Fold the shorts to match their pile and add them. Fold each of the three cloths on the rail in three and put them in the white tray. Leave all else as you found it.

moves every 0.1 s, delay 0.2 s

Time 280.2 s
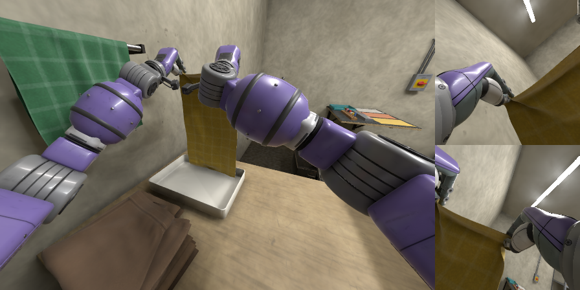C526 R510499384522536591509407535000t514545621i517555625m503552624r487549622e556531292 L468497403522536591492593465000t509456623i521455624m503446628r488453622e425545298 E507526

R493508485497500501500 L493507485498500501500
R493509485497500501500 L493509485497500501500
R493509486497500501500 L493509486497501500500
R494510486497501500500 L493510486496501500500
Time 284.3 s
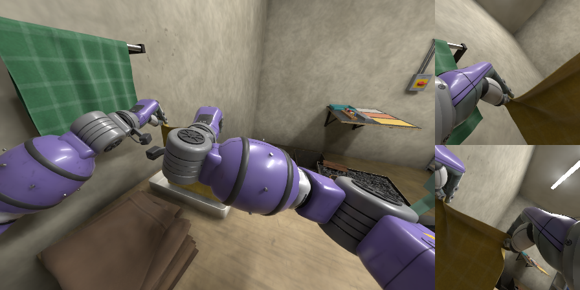C526 R496539355515562577512421561000t514546621i517555625m503552624r487549622e558551291 L454537375515562577489579439000t509455623i521455624m502447627r488453622e397562275 E507526

R507506514498501500500 L506506514e508497509
R507508514498501501500 L506508514499500500500e509500508
R506509513 L506509513498501500500e510502508
R506510513499500500500 L506510513e510504507
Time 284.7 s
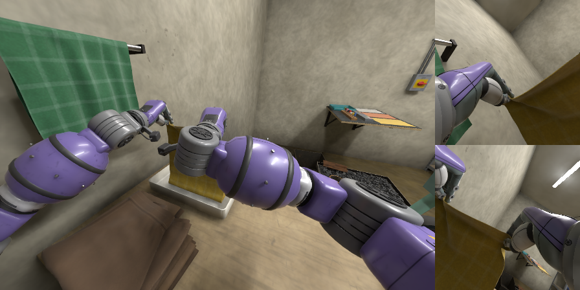C526 R499541362516563576512422562000t514546621i517555625m503552624r487549622e559552291 L457540381515563576487578438000t509455623i521455624m502447628r488453622e401561279 E507526

R506512513498501500500 L506512513499501500500e509503507
R505514512 L506513512499500500500
R505515511498500501500 L505514512498500500500
R506516511 L505516511498501501500
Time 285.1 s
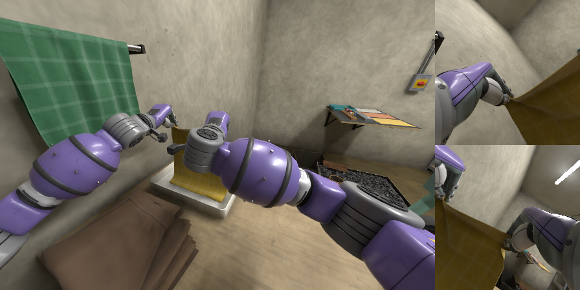C526 R502545367516565574513424564000t514546621i517555625m503552624r487549622e560553290 L460544387516565575487576437000t509455623i521455624m502447628r488453622e405562282 E507526

R505517511498501500500e501503499 L505517511
R504518510e500503499 L505518510499500500500
R503517509499501500500e501505498 L504518509498500500500
R503515507499500501500 L503515507
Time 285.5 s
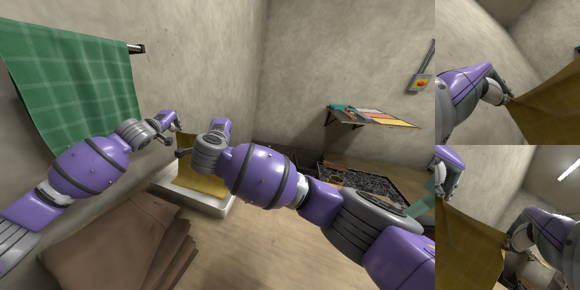C526 R504552372516567573514426565000t514546621i517555625m503552624r487549622e561555290 L462550391516567573485575435000t508455623i521455624m502446628r488453622e409564284 E507526

R502511504 L502511504499501500500
R501506502499500500500 L500506502
hold
L500500500
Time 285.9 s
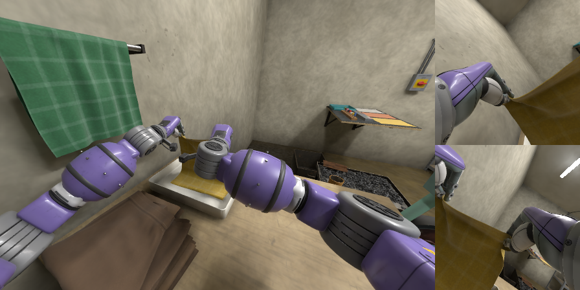C526 R505558375516568572515427566000t514546621i517555625m503552624r487549622e561558289 L463557394516568571485573434000t508455623i521455624m502446628r488453622e411566285 E507526

hold
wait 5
R501502502 L501502502
R502505504 L502505505
R504508508499501500500 L504509508499500501500
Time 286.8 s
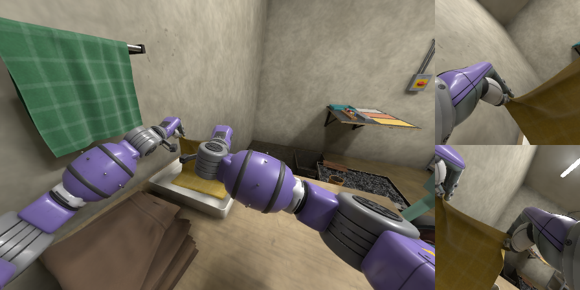C526 R505559375516568571515427567000t514546621i517555625m503552624r487549622e561558289 L463558395516568571485573433000t508455623i521455624m502446628r488453622e411566285 E507526

R505510510498501501500 L505510509498501501500
R505511511 L505511511
R505511511499501500500 L505511511498501500500
R505512511498501500500 L505512511
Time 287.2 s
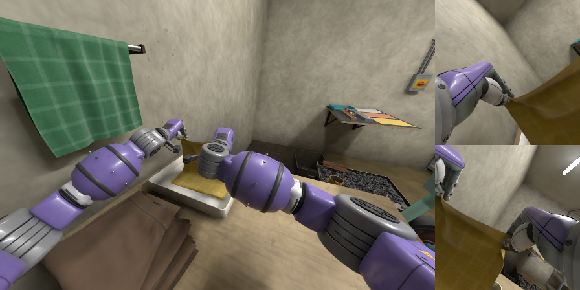C526 R507563379516570570516428568000t514546621i517555625m503552624r487549622e560559289 L465561398516570570484572432000t508455623i521455624m502446628r488453622e414566287 E507526

R505512511 L505512511499500500500
R506513511498501501500 L505513512498500501500
R505512511 L505512512498501501500
R505512511498500500500 L505511511
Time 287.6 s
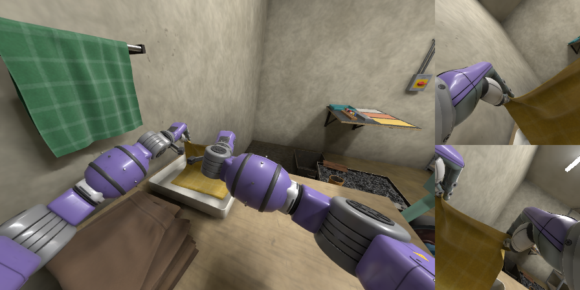C526 R509568383517571568517430569000t514546621i517555625m503552624r487549622e559560289 L467567403517571568483570431000t508455623i521455624m501446628r488453622e419566289 E507526

R505512512498500500500e496498501 L505512511498501500500
R505511511498501501500e496497501 L505511511
R505510510 L505510510499500500500
R504509508 L504510508499500501500
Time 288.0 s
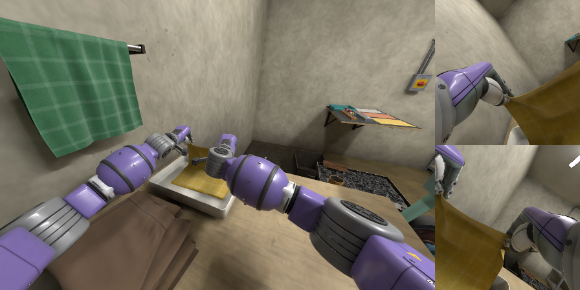C526 R512573388517573566518432571000t514546621i517555625m503552624r487549622e557560289 L469572408517573566482568429000t508455623i521455624m501446628r488453622e423565292 E507526

R502506506499500500500 L502506506
R501503503 L501502503
hold
L500500500
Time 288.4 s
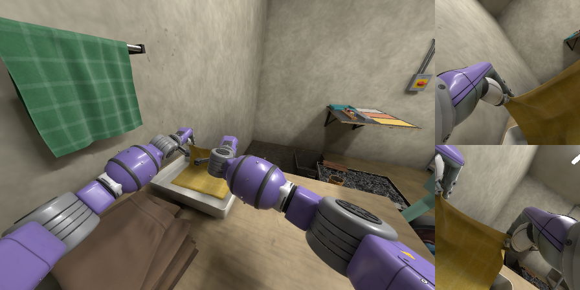C526 R513577391517574565519433572000t514546621i517555625m503552624r487549622e555560289 L471575411517574565481567428000t508455623i521455624m501446628r488453622e427564294 E507526

hold
hold
hold
L500501499
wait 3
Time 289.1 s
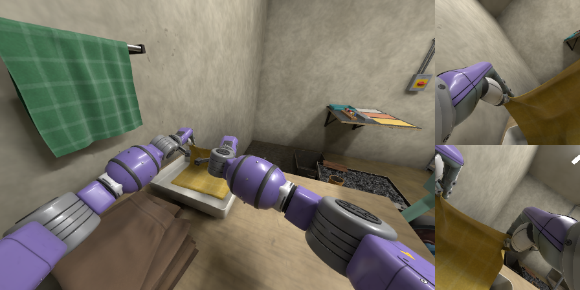C526 R513577392517574565519433572000t514546621i517555625m503552624r487549622e555560289 L471575411517574565481567428000t508455623i521455624m501446628r488453622e428564295 E507526

hold
R499502498 L499502498499501500500
R498504496499500500500 L498504496
R497507494 L497507494499500500500
R497508493498501501500 L496509493498500500500
R496509492498501501500 L496510492498500500500
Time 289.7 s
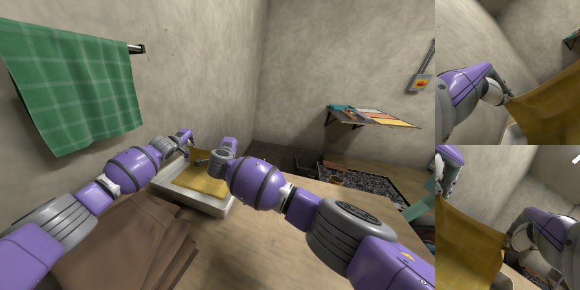C526 R513578390517575564519434572000t514546621i517555625m503552624r487549622e555561289 L470577410517575564480567428000t508455623i521455624m501446628r488453622e427564294 E507526

R495510491498500501500 L496511491498500501500
R496511491498500500500 L495511490498501501500
R496510491498501500500 L496511490498501500500
R496510491498501500500 L496510491498500500500
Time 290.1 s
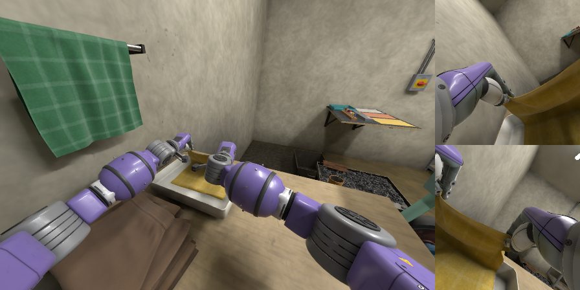C526 R511582387516577562520436574000t514546621i517555625m503552624r487549622e555563288 L469581406516577562480564426000t508455623i521455624m501446628r488453622e424567292 E507526

R496510491498500501500 L496510491498500501500
R496510491497500501500 L495510491498501501500
R496509491 L495511490497501500500
R495509491498501500500 L495511490
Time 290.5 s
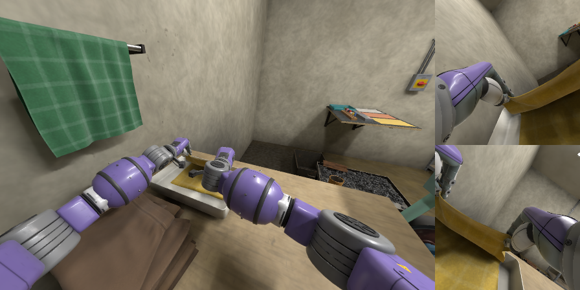C526 R509586383516578560521438576000t514546621i517555625m503552624r487549622e555566287 L467585402516578560479562425000t508455623i521455624m501446628r488453622e420569289 E507526

R495510491498501500500e500502499 L496510491498500501500
R495510491498500501500 L495510490498500501500
R496509491498500501500 L495510490498500501500
R496509490497501501500 L495509490498501500500e491500494
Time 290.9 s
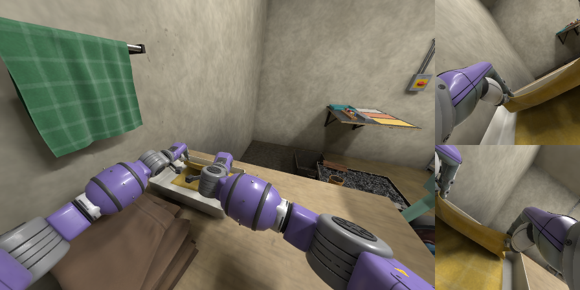C526 R507590379517580557522440577000t514546621i517555625m503552624r487549622e555568286 L465590397516580557478559423000t508455623i521455624m501446628r488453622e417571286 E507526

R495509490 L495510490498501500500e490499494
R495509490498500500500 L495510490498500501500
R496510491497500500500 L495511490497500501500
R496509491 L496509490
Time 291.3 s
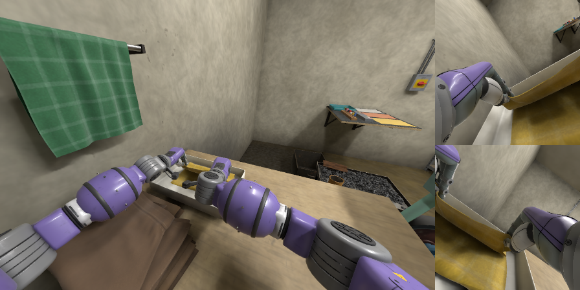C526 R505594374516582555523443579000t514546621i517555625m503552624r487549622e555570285 L463594393516582555477557421000t508455623i521455624m501446628r488453622e413572283 E507526

R495508490498501501500 L495509490498501501500
R495509490498501501500 L495510490498501501500
R495509490498500501500 L495509489498501500500
R495508491498500500500 L495509490498500500500
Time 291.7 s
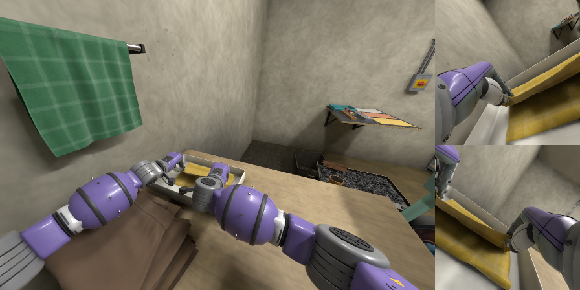C526 R503598370516584552524446580000t514546621i517555625m503552624r487549622e555572284 L460598389515584552476554420000t508455623i521455624m501446628r488453622e409573280 E507526

R496508491498501500500 L496508491498500501500
R497507493 L497507492
R498504495499500500500 L497505494499500500500
R499502497499500500500
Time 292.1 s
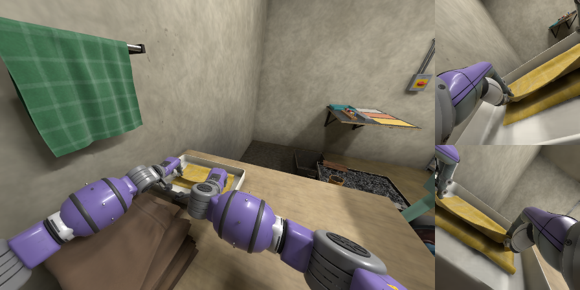C526 R501602366515585550525448582000t514546621i517555625m503552624r487549622e554575283 L459602384515585550475552418000t508455623i521455624m501446628r488453622e407574277 E507526

hold
hold
hold
R501501495 L501502495
R502502490 L502503490
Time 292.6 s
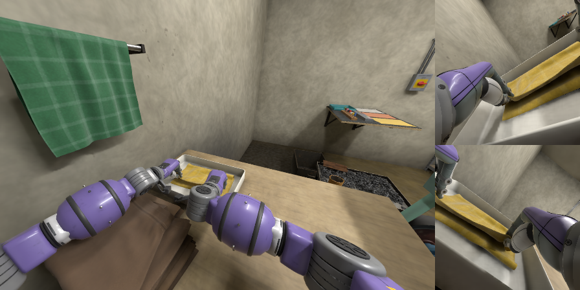C526 R501603365515586549525448582000t514546621i517555625m503552624r487549622e554576283 L458603383515586550476552418000t508455623i521455624m501446628r488453622e406574276 E507526

R502501492t503511495i503489496m501500499r500506500 L501501492t509484493i499506497m503506495r499494501
Rt502491501i502506499m501512501r500513500 L500498497t507506500i500487502m502491499r499484501
R500498500t501476503i503514500m501518501r499522500 L500497499t506523502i500477502m501484498r499476500
R500497500t500473503i501516500m500517501r501516500 L500497499t507527502i500473501m501487498r500483499
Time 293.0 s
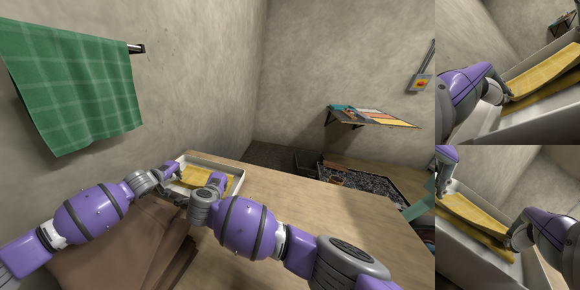C526 R501603362515586549525448582000t514545621i518555625m503553624r487550622e555577282 L459604381515586550476552418000t509455623i521454624m502446627r488452622e405575274 E507526

R500496499t500481502i501514501m500511501e502496502 L499496499t504523501i500481499m501488499r501492499
R500496498t500493500r501505500 L499496499t501508500i500492499r501495500
R500496497t500499500i500502500m500502500 L498497499t500501500i500498500m500497500
R501496496 L498497498r500497500
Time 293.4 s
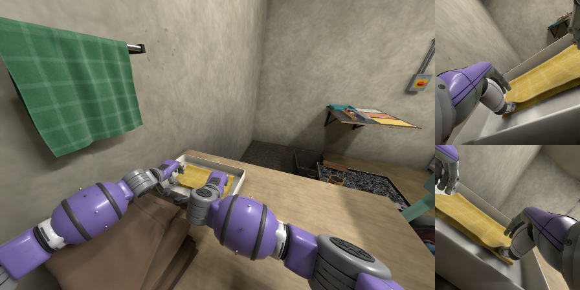C526 R502602362515586549525448582035t515521624i521571625m504572625r488570622e556576282 L459602380515586550476552418035t515479624i521428625m504430625r487430622e404574274 E507526

R501496495 L497496497
R501496494 L497495496
R500494493 L496494495
R500492492 L495492494
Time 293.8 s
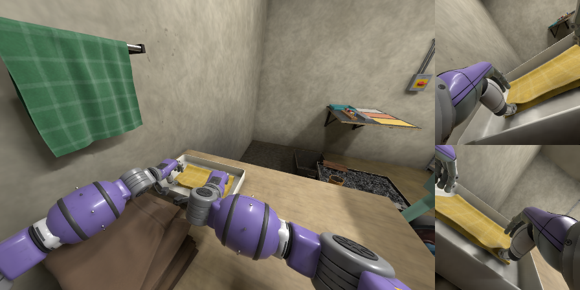C526 R502600360515586549525448582038t515520624i521573625m504573625r488574622e557576282 L458601379515586550476552418039t516480624i521426625m504427625r488427622e403574273 E507526

R500489493 L496489494
R500485494 L496485495
R499481495 L497481496
R498477496e501489505 L498477496
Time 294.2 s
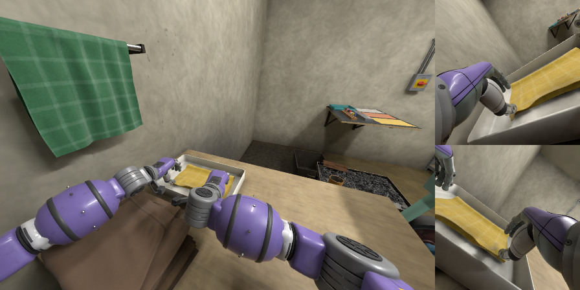C526 R502597357515586549525448582038t515520624i521573625m504573625r488574622e558576282 L456597377515586550476552418039t516480624i521426625m504427625r488426622e400572271 E507526

R498477496e500488506 L498477497
R499480497e500490505 L499480497
R499487499 L499487499
L500495500
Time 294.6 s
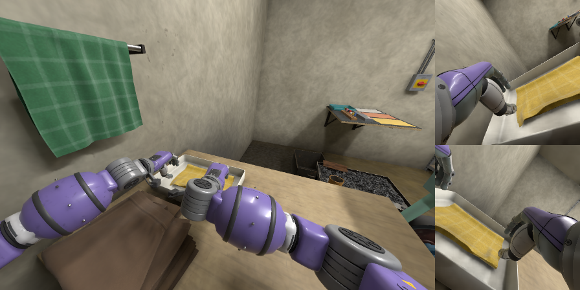C526 R501588355515586549525448582038t515520624i521573625m504574625r488574622e558572284 L455588375515585550476552418039t516480624i521426625m504427625r488426622e397568271 E507526

hold
R500500500
R501498500t500498500i500503500m500503500r500503499 L501499499t499503500i500497500m500497500r500496500
R504492500502498500500t500492500i500508500m500508500r500509499 L503492495502499500500t499508500i500492500m500491500r500491500
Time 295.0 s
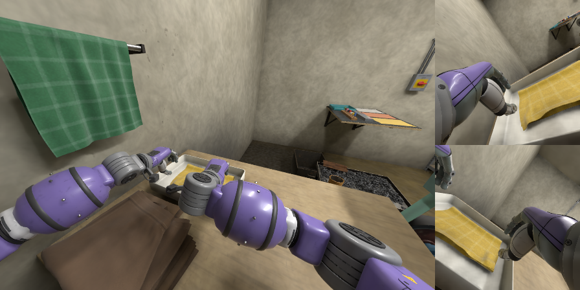C526 R501585355515586549525448582038t515520624i521573625m504574625r488574622e558570285 L455585375515586550476552418039t516480624i521426625m504427625r488426622e397566271 E507526

R508483500504497500500t500487500i500513500m500513500r500513500 L505483491504497500500t500514500i500487500m500486500r500487500e497497498
R513473500506495499500t500483500i500516500m500516500r500516500 L508473486506496500500t500517500i500484500m500483500r500485500
R517467500508494499500t500482500i500517500m500517500r500515500 L511465482508494500500t500518500i500483500m500483500r500483500
R519463501510493499500t500487500i500512500m500513500r500512500e530487498 L513462479509493500500i500488500m500488500
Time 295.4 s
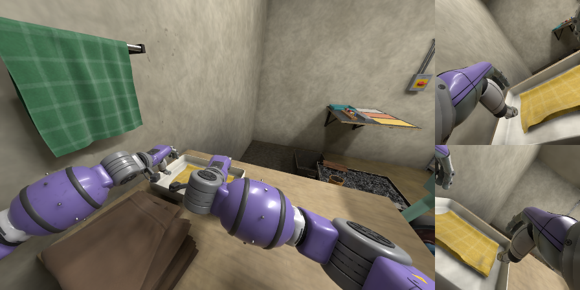C526 R503580355514584553522445581058t515510624i521584626m504584625r488584622e561569285 L456580372513584553478555419060t515490624i521416625m504415625r488415622e396566271 E507526

R520461501510492499500i500507500r500508500e530484497 L514461479509493499500r500493499
R519463500509492499500e529485495 L514462479509493499500
R518465500510492499500r500501500e528488493 L514464480509493500500r500499500
R517466500510492499500e527489492 L514466480509493500500
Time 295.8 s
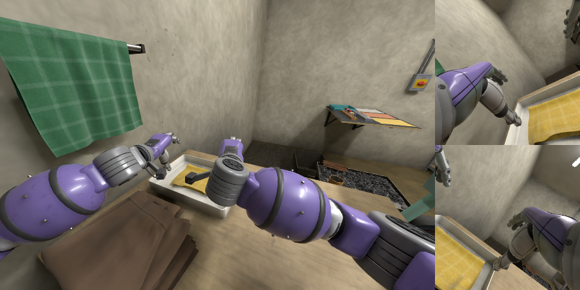C526 R511563356509575565512434574089t515495624i521599626m504599625r488599622e573564284 L461563364508576565486565426090t515506624i521401625m504401625r488401622e396566271 E507526

R516469499510493499500e525490491 L514469481510493500500
R514471499510493499500e525492489 L514471482510493499500
R513473499510492499500e523492488 L514474482510493500500
R512475498511493499500 L514477483511494500500
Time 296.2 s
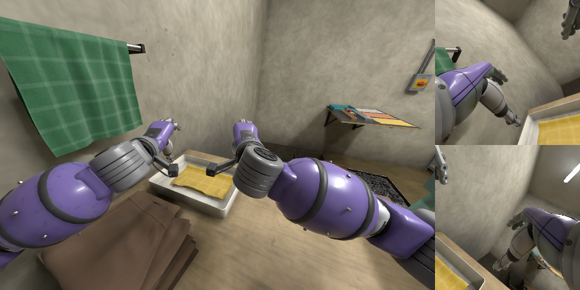C526 R518549356502565576504424565090t515495624i521600626m504599625r488600622e584559281 L467549356501566576494575435090t515506624i521401625m504401625r488400622e401568275 E507526

R511478497513495500500 L514480483512495500500
R509481497513497501500 L514481484513497501500
R509480496514498501500 L514481484514498501500
R510480496515498502500 L514481484515498501500
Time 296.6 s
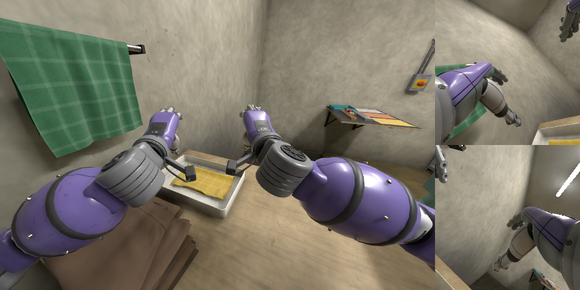C526 R523538356495551586498414551090t515495624i521600626m504599625r488600622e593558276 L473539349495552585499585448090t515506624i521401625m504401625r488400622e408570280 E507526

R509482497514498502500e509504492 L513483485514498501500e513504507
R508483498514498502500e508503493 L514484485514498501500e513503507
R508483498514498501500 L513484486514498501500e513504506
R508484498515498501500 L513485486515498501500e514505504
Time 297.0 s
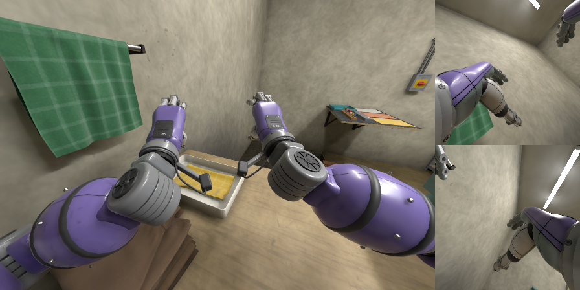C526 R526529354492532594499405532090t515495624i521600626m504599625r488600622e597559272 L478530342492533594499594467090t515506624i521401625m504401625r488400622e414573283 E507526

R508485498515498502500 L514487486515498501500e513505504
R507487499514498502500 L514488487515498501500e513505504
R507487499514498502500 L513489488515498501500e513504504
R506489499514498501500 L513490488514498501500e511504503
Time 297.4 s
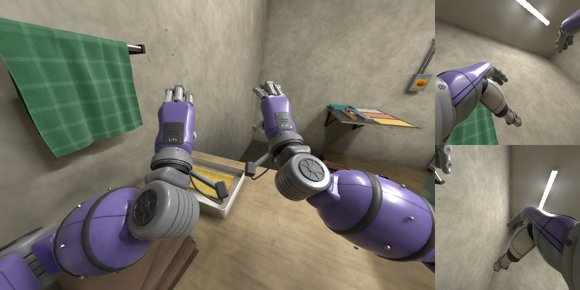C526 R530521354488510599500401511090t515495624i521600626m504599625r488600622e599562269 L484523336489511599498599488090t515506624i521401625m504401625r488400622e420575286 E507526

R505490498515498501500 L513492488514498501500e511503503
R504493499514498501500 L513494489514498500500
R503495500513498502500 L512496491513498500500
R502496500511499502500 L510497493511499501500
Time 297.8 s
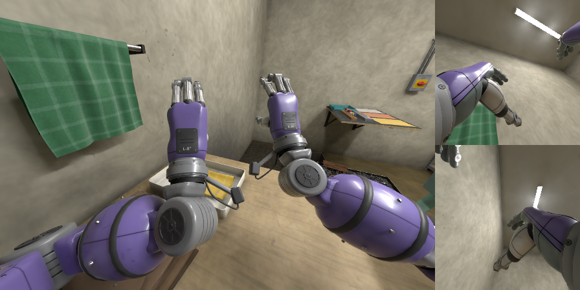C526 R532516353486490598502401490090t515495624i521600626m504599625r488600622e599566268 L490518331486490598497600509090t515506624i521401625m504401625r488400622e425576287 E507526

R501497499508499501500 L507499495508499501500
hold
R501500500 L501500499
L500500500500500500500
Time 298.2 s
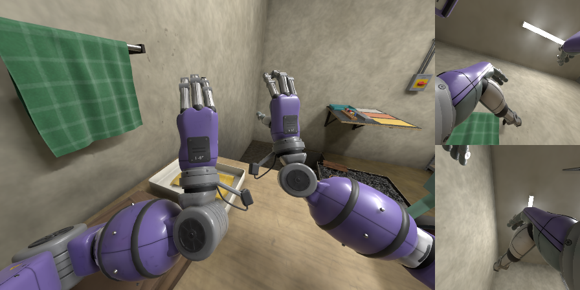C526 R533514353484476596504403476090t515495624i521600626m504599625r488600622e597569268 L493516328484476596496597523090t515506624i521401625m504401625r488400622e428578288 E507526

hold
L500500500 B500500501
B500499507
B500498519
B501496534
B501495547
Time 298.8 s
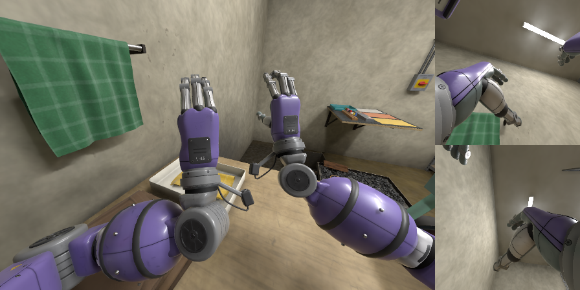C526 R533514353484476596504403476090t515495624i521600626m504599625r488600622e597569268 L493516328484476596496597524090t515506624i521401625m504401625r488400622e429578288 E507526

B501493558
B501492567
B502492572
B502491576
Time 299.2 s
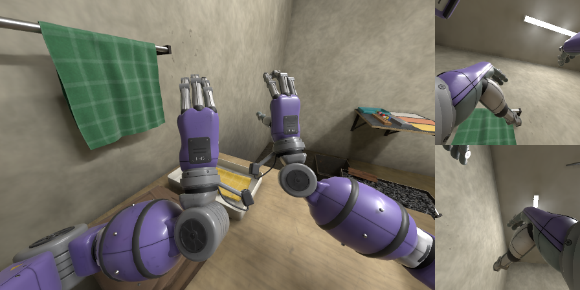C526 R533514353484476596504403476090t515495624i521600626m504599625r488600622e597569268 L493516328484476596496597524090t515506624i521401625m504401625r488400622e428578288 E507526

B502491576
B502491574
B502492569
B502494560
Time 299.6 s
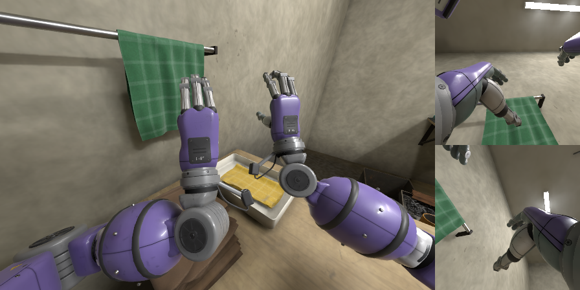C526 R533514353484476596504403476090t515495624i521600626m504599625r488600622e597569268 L493516328484476596496597523090t515506624i521401625m504401625r488400622e428578288 E507526

B501495550
B501496537
B500497524
hold
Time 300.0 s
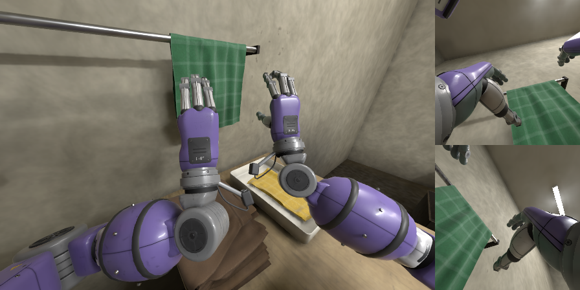C526 R533514353484476596504403476090t515495624i521600626m504599625r488600622e597569268 L493516328484476596496597523090t515506624i521401625m504401625r488400622e428578288 E507526

hold
hold
hold
hold
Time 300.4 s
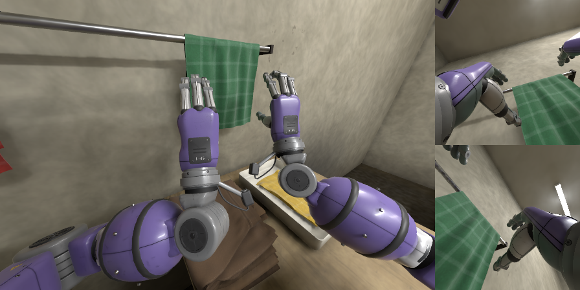C526 R533514353484476596504403476090t515495624i521600626m504599625r488600622e597569268 L493516328484476596496597524090t515506624i521401625m504401625r488400622e428578288 E507526

E497493
E487473
E476451
E472441
E478454
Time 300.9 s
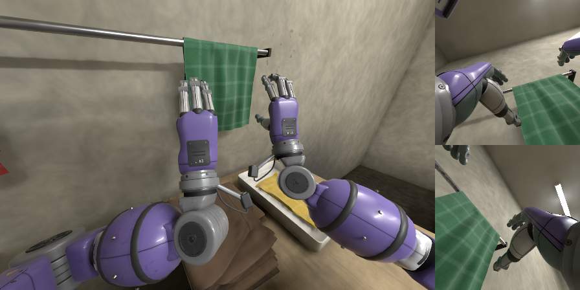C524 R531515353483476595504403476090t515495624i521600626m504599625r488600622e597569269 L492517328482476595496597523090t515506624i521401625m504401625r488400622e428579287 E506524

hold
hold
hold
hold
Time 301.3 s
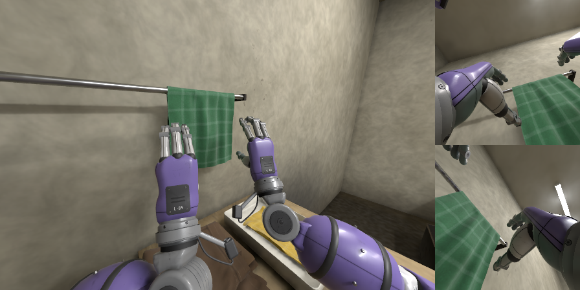C512 R519519355473476593507403477090t515495624i521600626m504599625r488600622e592574278 L482522326473476593493597523090t515506624i521401625m504401625r488400622e422583279 E500512

hold
hold
R499506502 L499506502
R497514504501500500500 L498513504501500500500
R496521507502500501500 L496521507503500501500
